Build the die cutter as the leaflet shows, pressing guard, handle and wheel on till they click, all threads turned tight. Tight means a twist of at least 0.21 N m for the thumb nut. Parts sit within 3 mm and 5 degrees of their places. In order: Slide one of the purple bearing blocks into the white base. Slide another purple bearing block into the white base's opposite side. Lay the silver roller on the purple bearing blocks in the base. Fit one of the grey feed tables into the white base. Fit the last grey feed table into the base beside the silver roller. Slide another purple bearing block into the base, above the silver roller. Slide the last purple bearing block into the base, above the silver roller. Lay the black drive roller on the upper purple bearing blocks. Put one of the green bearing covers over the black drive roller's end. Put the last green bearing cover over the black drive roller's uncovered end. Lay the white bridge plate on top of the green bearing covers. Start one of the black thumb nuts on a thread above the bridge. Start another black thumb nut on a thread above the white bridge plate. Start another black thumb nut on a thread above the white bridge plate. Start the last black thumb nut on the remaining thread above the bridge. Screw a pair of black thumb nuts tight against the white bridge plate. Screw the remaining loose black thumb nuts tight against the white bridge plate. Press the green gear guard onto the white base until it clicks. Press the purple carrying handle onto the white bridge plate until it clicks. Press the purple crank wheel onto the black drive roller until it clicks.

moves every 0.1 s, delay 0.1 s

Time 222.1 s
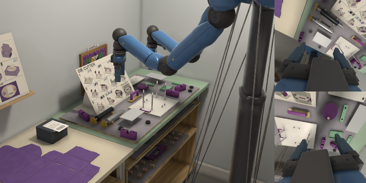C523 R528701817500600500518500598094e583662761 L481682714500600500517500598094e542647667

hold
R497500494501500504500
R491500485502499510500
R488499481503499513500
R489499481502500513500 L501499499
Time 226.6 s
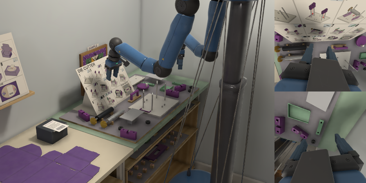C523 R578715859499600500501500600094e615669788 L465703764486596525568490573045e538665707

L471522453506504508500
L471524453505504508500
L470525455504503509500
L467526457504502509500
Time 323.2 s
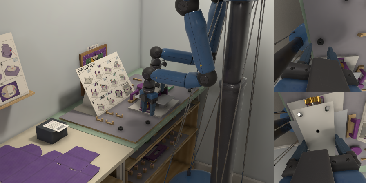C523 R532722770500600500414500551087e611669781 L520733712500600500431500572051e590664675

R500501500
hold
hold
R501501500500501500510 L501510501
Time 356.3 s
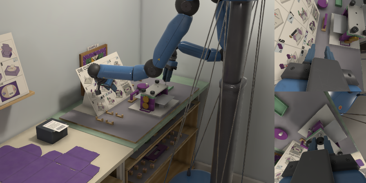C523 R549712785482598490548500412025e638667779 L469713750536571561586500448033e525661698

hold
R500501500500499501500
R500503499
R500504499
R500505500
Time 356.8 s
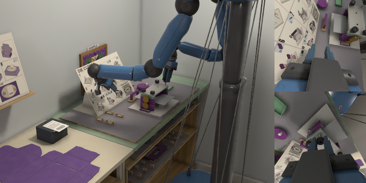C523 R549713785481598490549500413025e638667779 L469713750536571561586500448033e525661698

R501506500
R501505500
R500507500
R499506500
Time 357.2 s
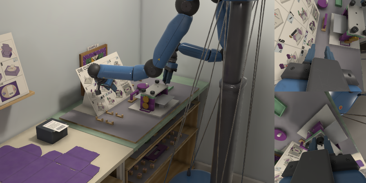C523 R549716785482598490549500413025e639667779 L469713750536571561586500448033e525661698

R500505500
R500505500
hold
hold
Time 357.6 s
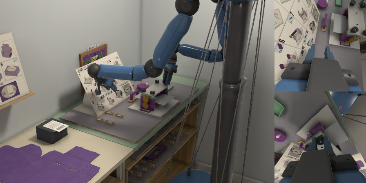C523 R549717785482598490549500413025e639667779 L469713750536571561586500448033e525661698

hold
R499500500
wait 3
R500500500
hold
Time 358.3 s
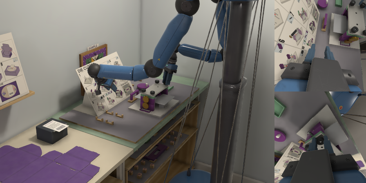C523 R549717785482598490549500413025e639667779 L469713750536571561586500448033e525661698

hold
hold
R500500500500500500510
R500500500500500500509
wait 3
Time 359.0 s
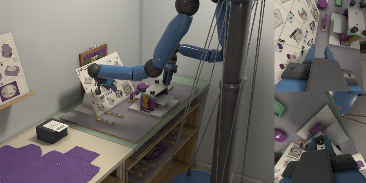C523 R549717785482598490549500413035e639667779 L469713750536571561586500448033e525661698

hold
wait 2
R500501500501478499500 L514498501493492499500
R499502500502456498500 L529495501485484498511
R499501500502450498500 L541493501480478497500
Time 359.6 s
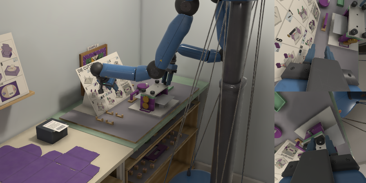C523 R549718785485598487568501426034e638667779 L473713750532575558590495456033e529663698

R501500500503451498500 L547491501478474496500
R501499500503450499500 L552491499477471496500
R500499500503449499500 L555492498476468496500
R499500499503448500500 L556496497477466497500
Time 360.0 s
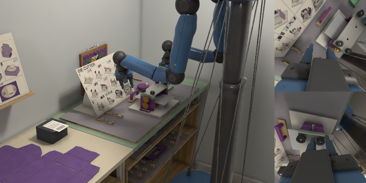C523 R549718785499599485600500494034e629669780 L494709750516591539599483500044e553669694

R499500499503447501500 L556499497478466499500
R500500500503447501500 L551503497480469500500
R500499500503448502500 L544506498483472501500
R500499500502448503500 L535508498487477501500
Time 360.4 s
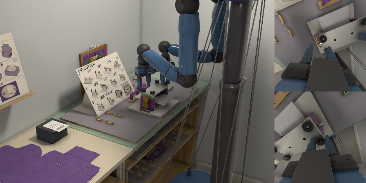C523 R549718785507600493574500568034e624669782 L517709749503599512586491551044e567669685

R500500500501447503500 L526509499491483501500
R500500500501447503500 L516512499494491500500
R500500500501448503500 L506514500498497499500
R500500500500448503500 L501514500500499499500
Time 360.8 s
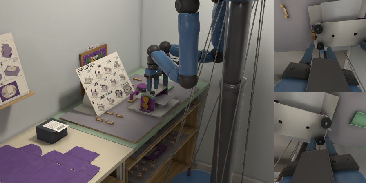C523 R549718785505600500502500600034e625669782 L527714748499600500573501568044e567669681

R500500500499447503500 L500512500500500500460
R500499500499447502500 L500508500500500500460
R500499500499448501500 L500503500500500500460
R500500500499448501500 L500501500
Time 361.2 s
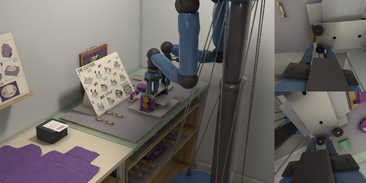C523 R549718785501600501429500571034e628669782 L527718748500600500572500569040e568669680

R500500500499448500500 L500500500500500500467
R500500500500447500500
R500500500500447500500
R501500500500448500500
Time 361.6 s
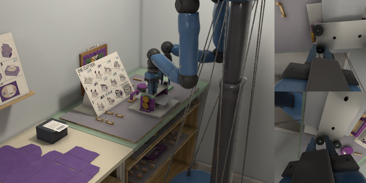C523 R549718785500600500400500498034e628669782 L527718748500600500572500569026e568669680

R500500500500448500500
R500500499500447500500
R500500499500448500466
R500500500500466500500
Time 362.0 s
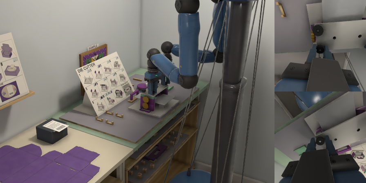C523 R549718785500600500432500427034e628669782 L527718748500600500572500569026e568669680

R500500500500487500500
hold
R500499500
hold
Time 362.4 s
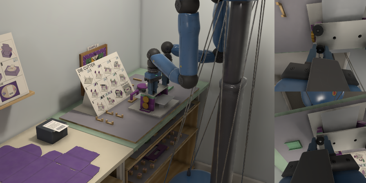C523 R549718785500600500449500414027e628669782 L527718748500600499572501569026e568669680

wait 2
R500499500500523500500 L500500500500519500500
R500499500500546500500 L500500500500538500500
R500499500500553500500 L500500500500544500500
R500499500500553500500 L500500500500544500500
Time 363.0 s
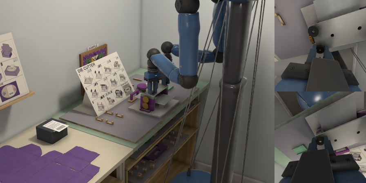C523 R549718785500600500423500436026e628669782 L527718748500600500589500546026e568669680

R500499500500553500500 L500500500500544500500
R500499500500554500500 L500500500500545500500
R500499499500554500500 L500500500500545500500
R500499499500554500500 L500501500500544500500
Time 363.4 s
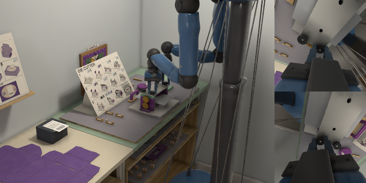C523 R549718785500600500401500513026e628669782 L527718748500600500598500480026e568669680

R500499500500554500500 L500501500500544500500
R500499500500554500500 L500501500500545500500
R500499500500554500500 L500501500500545500500
R500499500500554500500 L500501500500544500500
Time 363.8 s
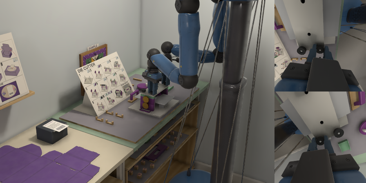C523 R549718785500600500442500581026e628669782 L527718748500600500563500422026e568669680

R500499500500553500500 L500501500499544500500
R500500500500553500500 L500501500499544500500
R500500500500554500500 L500501500500544500500
R500500500500554500500 L500501500500544500500
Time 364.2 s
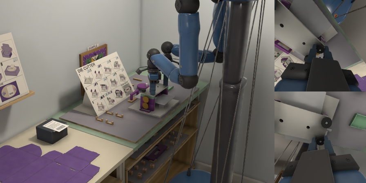C523 R549718785500600500520500598026e628669782 L527718748500600500501500400026e568669680

R500500500500554500500 L500501500499544500500
R500500500500551500500 L500501500499543500500
R500499500500538500500 L500501500500532500500
R500499500500523500510 L500501500500519500510
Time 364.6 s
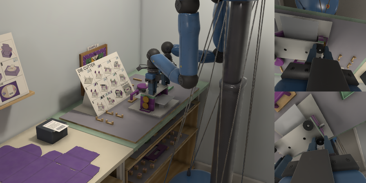C523 R549718785500600500585500553026e629669782 L527718748500600500439500421026e568669680

R500499500500512500508 L500501500500509500508
L500501500500503500500
hold
L500500500
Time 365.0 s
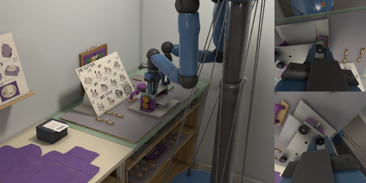C523 R549718785500600500594500533035e629669782 L527718748500600500425500434035e568669680

R500500500
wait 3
R500500500500476500500 L500500500500477500500
R500500500500451500500 L500500500500453500500
R500500500500442500500 L500500500499445500500
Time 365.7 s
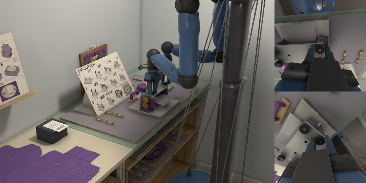C523 R549718785500600500588500547034e629669782 L527719748500600500435500424034e568669680

R500500500500441500500 L500499500499444500500
R500500500500441500500 L500499500500444500500
R500500500500442500500 L500500500500444500500
R500500500501442500500 L500500500500444500500
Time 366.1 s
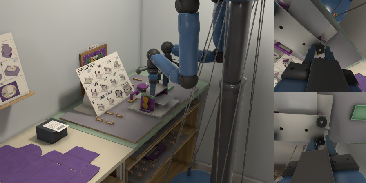C523 R549718785500600500519500598034e628669782 L527718748500600500515500401034e568669680

R500499500501441500500 L500500500500444500500
R500499499500441500500 L500500500500444500500
R500500500500441500500 L500500500500444500500
R500500500500441500500 L500500500500444500500
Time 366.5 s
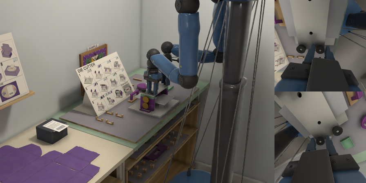C523 R549718785500600500435500576034e628669782 L527719748500600500584500446034e568669680

R501500500500442500500 L500499500500444500500
R500500500500442500500 L500499500500444500500
R500500500500441500500 L500500500500447500500
R500500500500441500500 L500500500500460500500
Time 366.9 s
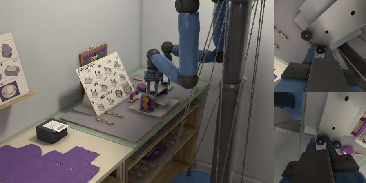C523 R549718785500600500400500497034e628669782 L527718748500600500596500529034e568669680

R500500500500442500500 L500500500500476500466
R500499500500441500500 L500500500500488500500
R500499500500444500500
R500500500500458500500
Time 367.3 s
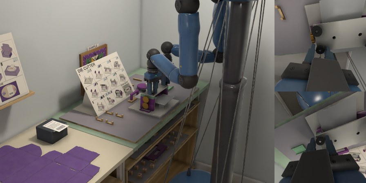C523 R549718785500600500440500420034e628669782 L527719748500600500575500566034e568669680

R500500500500474500466 L500499500500500500500
R500500500500488500500
R500500500500496500500
hold
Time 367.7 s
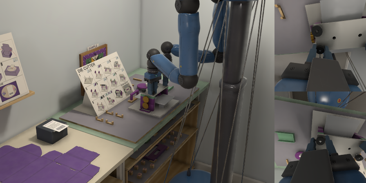C523 R549718785500600500481500402029e628669782 L527719748500600500575500566026e568669680

hold
hold
hold
R500500500500525500500 L500499500500519500500
R500500500500550500500 L500500500500537500500
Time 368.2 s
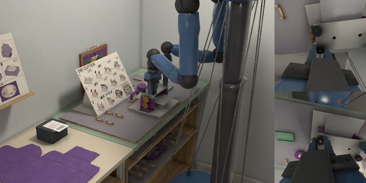C523 R549718785500600500476500403025e628669782 L527719748500600500577500563026e568669680

R500500499501558500500 L500500500500543500500
R500500499501558500500 L500500499500544500500
R500500499500558500500 L500500499500544500500
R500500499500559500500 L500500499500544500500
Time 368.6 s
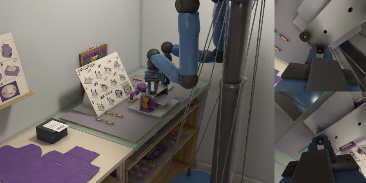C523 R549718785500600500410500456025e628669782 L527719749500600500600500502026e568669680

R500500499500559500500 L500500499500544500500
R500500499500559500500 L500500500500544500500
R500500499500559500500 L499500500500544500500
R500500499500559500500 L499500500500544500500
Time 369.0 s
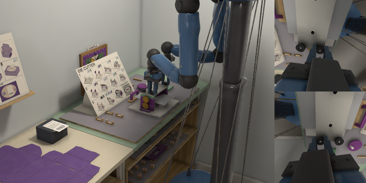C523 R549718785500600500410500543025e628669782 L527719748500600500580500440026e568669680

R499500499500558500500 L499500500500543500500
R499500499500558500500 L499500500500543500500
R499500499500559500500 L499500500500544500500
R499500499500559500500 L499500500500544500500
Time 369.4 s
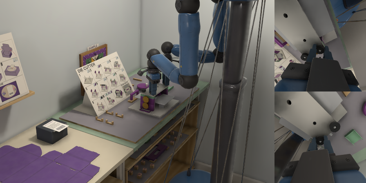C523 R549718785500600500477500597025e628669782 L527719748500600500525500403026e568669680

R499500500500559500500 L499500500500544500500
R499500500500559500500 L499500500500544500500
R499500500500559500500 L499500500500544500500
R499500500500556500500 L499500500500542500500
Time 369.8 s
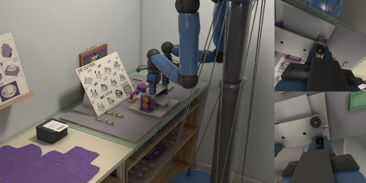C523 R549718785500600500562500578025e628669782 L527719748500600500459500409026e568669680

R499500500500542500500 L499500501500531500500
R499500500500525500510 L499500501500519500510
R499500500500512500509 L499500501500510500508
R499500500500505500500
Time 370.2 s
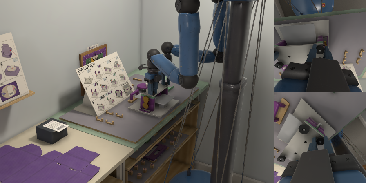C523 R549718785500600500594500535025e628669782 L527719748500600500426500433026e568669680

hold
R500500500
hold
hold
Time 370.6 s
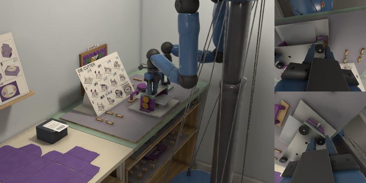C523 R549719785500600500595500532034e628669782 L527719749500600500425500434034e568669680

hold
hold
hold
R500500500500475500500 L500500500500476500500
R500499500500450500500 L500500500500453500500
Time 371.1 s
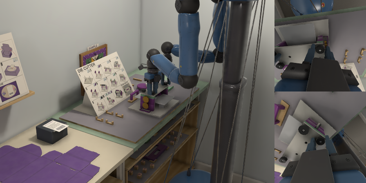C523 R549718785500600500595500533034e628669782 L527719748500600500425500434034e568669680

R500499500500442500500 L500499500500445500500
R500500500500442500500 L500499500500444500500
R500500500500441500500 L500500500500444500500
R500500500500441500500 L500500500500444500500
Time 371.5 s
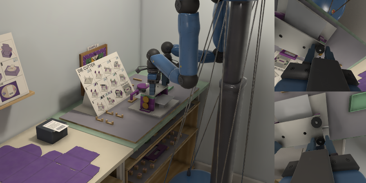C523 R549718785500600500541500591034e628669782 L527719748500600500494500400034e568669680

R500500500501441500500 L500500500500444500500
R500500500501441500500 L500500500500444500500
R500499500500442500500 L500500500500444500500
R500499500500442500500 L500500500500444500500
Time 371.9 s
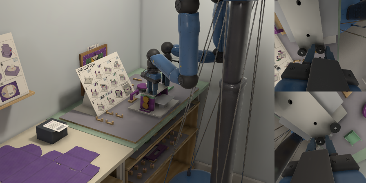C523 R549718785500600500453500589034e628669782 L527719748500600500571500430034e568669680

R500500500500441500500 L500499500500444500500
R501500500500441500500 L500499500500444500500
R500500500500441500500 L500500500500444500500
R500500500500442500500 L501500500500447500500
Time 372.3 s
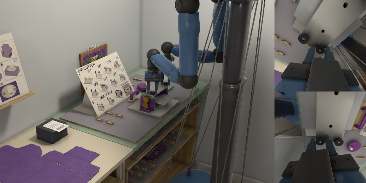C523 R549718785500600500402500519034e629669782 L527719748500600500600500508034e568669680

R500500500500442500500 L501500500500460500500
R500500500500441500500 L500500500500476500466
R500500500500441500500 L500500500500488500500
R500499500500444500500
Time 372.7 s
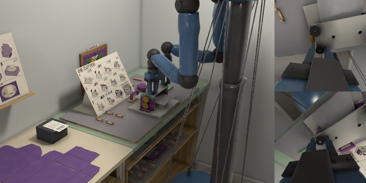C523 R549718785500600500424500435034e628669782 L527719748500600500577500564034e568669680

R500499500500458500500
R500500500500475500466
R501500500500488500500
R501500500500496500500
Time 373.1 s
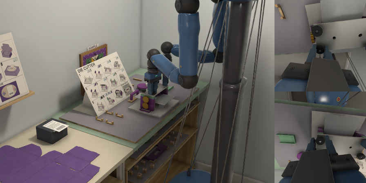C523 R549718785500600500477500403034e628669782 L527719748499600500575500566026e568669680

R500500500500499500500
hold
hold
hold
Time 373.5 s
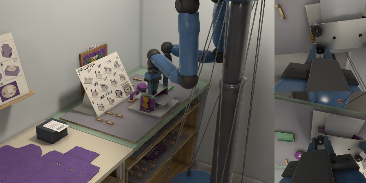C523 R549718785500600500481500402026e628669782 L527719748499600500575501566026e568669680

hold
R500500500500524500500 L500500500500521499500
R500500500500549500500 L500500500500542499500
R500500500500557500500 L500500500500548500500
R500500500500557500500 L500500500500548500500
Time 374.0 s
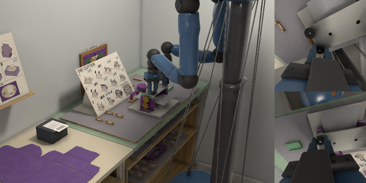C523 R549718785500600500438500421026e628669782 L527719748500600500595500531026e568669680

R500500500501557500500 L500500500500549500500
R500500500501557500500 L500500500500549500500
R500500500500558500500 L500500500500549500500
R500500499500558500500 L500500500500549500500
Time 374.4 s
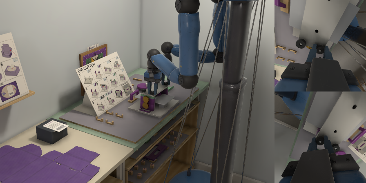C523 R549718785500600500400500497026e628669782 L527719748500600500591500458026e568669680

R500500499500557500500 L499500500500549500500
R500500499500557500500 L499500500500549500500
R500500500500558500500 L499500500500549500500
R500500500500558500500 L499500500499550500500
